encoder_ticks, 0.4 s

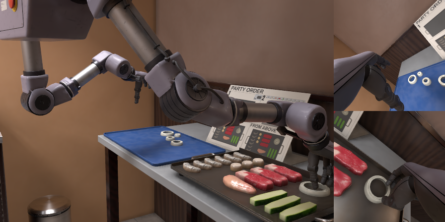R joints 16 30 64 31 -47 -3, 539 -540 910, 0 0 -100, 98 -17 0, 30, tips 15 24 124, 22 69 125, 5 69 125, -11 40 66, -27 38 60. L joints -3 2 125 157 62 -166, 513 236 1088, 39 28 -88, -86 -23 -45, 96, tips 15 12 123, 26 -105 124, 5 -106 125, -16 -106 122, -40 -102 103. Torso joints 622. Base. Camera -345 -907 1261, 65 74 -17, 76 -65 0
2233,2389,2781,2401,1518,2009,30,15,24,124,22,69,125,5,69,125,-11,40,66,-27,38,60,2013,2069,3470,3833,2753,160,96,15,12,123,26,-105,124,5,-106,125,-16,-106,122,-40,-102,103,622,0,0,2048

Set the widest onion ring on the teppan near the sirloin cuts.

2237,2391,2794,2394,1498,2018,64,15,6,124,24,87,125,5,87,125,-11,39,66,-28,37,60,2013,2069,3470,3832,2753,160,96,15,12,123,26,-105,124,5,-106,125,-16,-106,122,-40,-102,103,622,0,0,2048
